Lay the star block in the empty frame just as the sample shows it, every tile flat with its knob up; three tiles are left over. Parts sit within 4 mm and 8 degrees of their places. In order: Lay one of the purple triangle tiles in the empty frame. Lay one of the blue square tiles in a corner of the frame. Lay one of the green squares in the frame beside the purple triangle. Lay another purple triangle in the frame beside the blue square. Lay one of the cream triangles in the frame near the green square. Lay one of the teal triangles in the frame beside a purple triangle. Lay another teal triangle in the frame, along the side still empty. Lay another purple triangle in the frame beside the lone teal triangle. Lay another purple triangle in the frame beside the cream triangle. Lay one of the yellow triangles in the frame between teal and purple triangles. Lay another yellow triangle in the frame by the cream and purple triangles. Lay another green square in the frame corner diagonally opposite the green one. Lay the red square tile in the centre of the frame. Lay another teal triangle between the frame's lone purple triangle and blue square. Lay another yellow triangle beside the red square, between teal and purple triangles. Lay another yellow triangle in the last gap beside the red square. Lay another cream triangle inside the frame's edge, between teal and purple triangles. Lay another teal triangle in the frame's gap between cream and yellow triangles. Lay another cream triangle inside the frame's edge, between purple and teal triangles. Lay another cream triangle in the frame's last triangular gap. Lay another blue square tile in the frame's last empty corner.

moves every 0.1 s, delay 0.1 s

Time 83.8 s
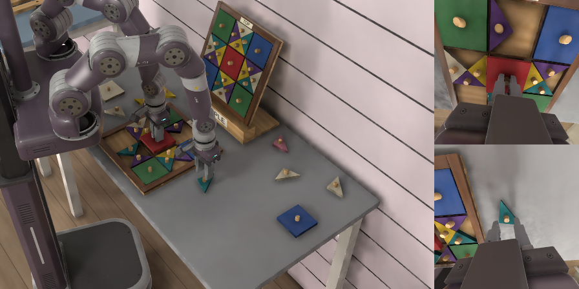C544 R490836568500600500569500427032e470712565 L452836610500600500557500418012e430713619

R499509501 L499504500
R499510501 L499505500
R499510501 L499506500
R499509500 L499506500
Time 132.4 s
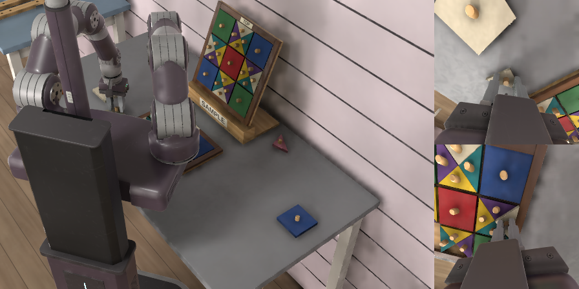C544 R470839585506598521588505452013e464715590 L410843656500600500598500481031e400725621

R500493499
R500488499
R500483499498500501500
R500481499495500501500
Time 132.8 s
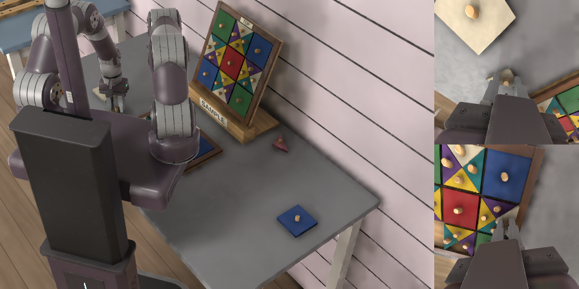C544 R470835585506598520588505452013e464712589 L410843657500600500598500481031e400725621

R500487500492500502500
R499495500489500503500
R500504500489500503500
R501511500490500503500
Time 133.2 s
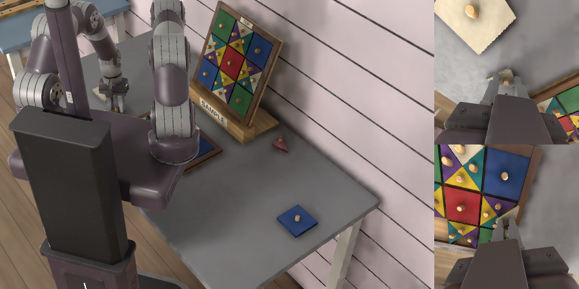C544 R469831586503599510587502452013e467704588 L410843656500600500598500481031e400725621

R500513500
R500510499498500500500
R500505498
hold
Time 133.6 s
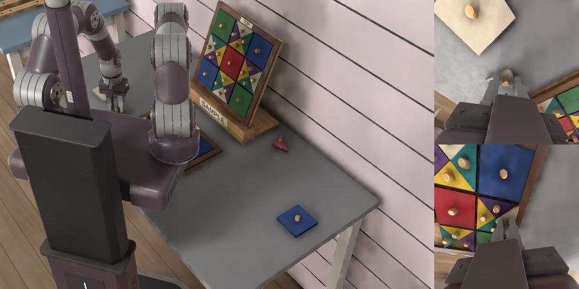C544 R470836586500600500587500451013e469709591 L410843657500600500598500481031e400725621

hold
hold
R500502500500501500500
R500504499500502501500
R500505499
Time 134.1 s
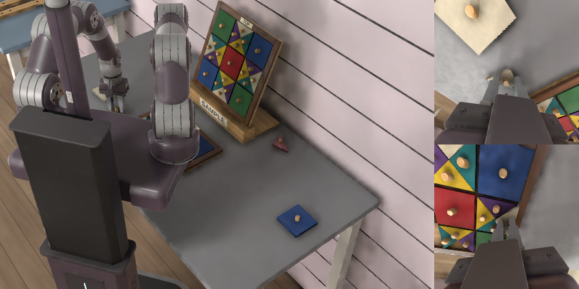C544 R470837586501600500587499451013e469710591 L410843656500600500598500481031e400725621

R500505499
R500506499
R500507499
R500505499
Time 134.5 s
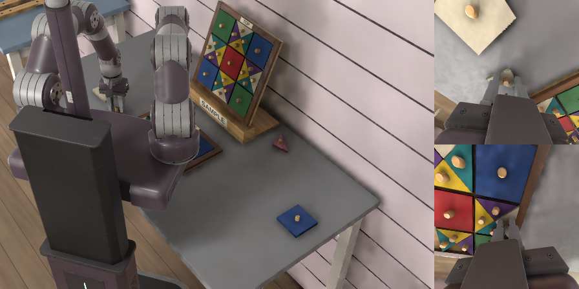C544 R469839586500600500587500450013e469712592 L410843656500600500598500481031e400725621

R500502500
hold
R500501499
hold
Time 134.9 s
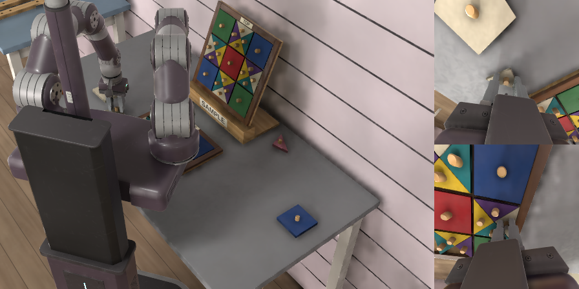C544 R469841586500600500587500450013e469714593 L410843656500600500598500481031e400725621

hold
R500499499
hold
L500499499
hold
